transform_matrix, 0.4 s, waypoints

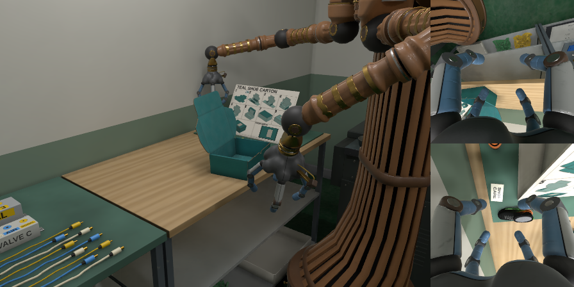R 718 -591 184, -1 1 -100, -11 99 1, 98, tips 0 -59 179, 59 0 179, 0 59 179, -59 0 179. L 422 466 130, 13 -37 -92, 11 93 -36, 109, tips 0 64 179, 64 0 179, 0 -64 179, -65 0 179. Base. Camera 516 1480 642, 9 -94 -33, -100 -9 -1
right matrix: -0.994 -0.111 -0.013 0.718 -0.111 0.994 0.013 -0.591 0.012 0.015 -1.000 0.184; gripper: 0.098; thumb: 0.000 -0.059 0.179; index: 0.059 0.000 0.179; middle: 0.000 0.059 0.179; ring: -0.059 0.000 0.179
left matrix: -0.985 0.114 0.132 0.422 0.058 0.927 -0.372 0.466 -0.165 -0.358 -0.919 0.130; gripper: 0.109; thumb: 0.000 0.064 0.179; index: 0.064 0.000 0.179; middle: 0.000 -0.064 0.179; ring: -0.065 0.000 0.179
base: 0.000 0.000 0.000

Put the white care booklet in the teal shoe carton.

right matrix: -0.983 -0.186 -0.002 0.713 -0.186 0.983 0.006 -0.626 0.001 0.006 -1.000 0.108; ring: -0.058 0.000 0.179
left matrix: -0.985 0.114 0.133 0.422 0.057 0.926 -0.372 0.466 -0.166 -0.359 -0.919 0.130; gripper: 0.110; thumb: 0.000 0.065 0.179; index: 0.065 0.000 0.179; middle: 0.000 -0.065 0.179
